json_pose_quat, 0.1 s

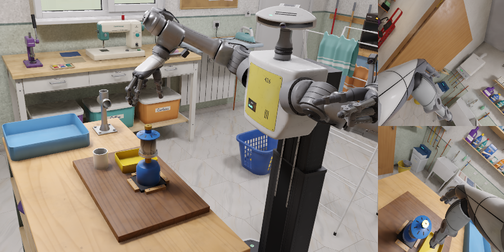R 569 -30 368, 0 0 -100, 97 26 0, 102, tips 9 -7 134, 26 110 136, 7 111 135, -10 43 72. L 316 547 529, 97 -23 -13, -24 -97 -6, 67, tips 9 7 133, 17 -106 136, 6 -47 80, -11 -43 71. Base. Camera 919 1141 818, -36 -84 -41, -92 38 4
{"right": {"position": [0.569, -0.030, 0.368], "rotation": [0.003, -0.610, -0.793, -0.001], "gripper": 0.102, "thumb": [0.009, -0.007, 0.134], "index": [0.026, 0.110, 0.136], "middle": [0.007, 0.111, 0.135], "ring": [-0.010, 0.043, 0.072]}, "left": {"position": [0.316, 0.547, 0.529], "rotation": [0.055, 0.743, -0.111, 0.658], "gripper": 0.067, "thumb": [0.009, 0.007, 0.133], "index": [0.017, -0.106, 0.136], "middle": [0.006, -0.047, 0.080], "ring": [-0.011, -0.043, 0.071]}, "base": [0.000, 0.000, 0.000]}

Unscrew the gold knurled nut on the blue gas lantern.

{"right": {"position": [0.568, -0.028, 0.357], "rotation": [-0.002, -0.753, -0.658, 0.001], "gripper": 0.085, "thumb": [0.011, 0.004, 0.134], "index": [0.026, 0.101, 0.136], "middle": [0.007, 0.101, 0.135]}, "left": {"position": [0.341, 0.545, 0.505], "rotation": [0.086, 0.741, -0.112, 0.657], "gripper": 0.060, "thumb": [0.010, 0.001, 0.133], "index": [0.016, -0.106, 0.136], "ring": [-0.010, -0.043, 0.071]}}
